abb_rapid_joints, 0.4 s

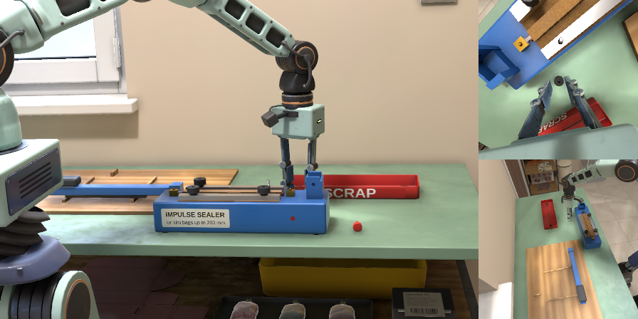R joints 39 67 -14 61 17 55 -32, 482 -457 46, 0 1 -100, 38 92 1, 33. Torso joints 417. Base. Camera -1110 -613 504, 96 17 -23, 16 -99 -5
MoveAbsJ [38.5,66.8,-14.2,60.6,16.6,54.8,-31.6], vmax, fine, tool0;
g_MoveTo 33.3;
Set_torso [417.1];
Set_base [0.0,0.0,0.0];

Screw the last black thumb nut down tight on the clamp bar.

MoveAbsJ [38.6,68.4,-13.9,60.0,16.8,53.7,-31.5], vmax, fine, tool0;
Set_base [0.0,-0.1,0.0];
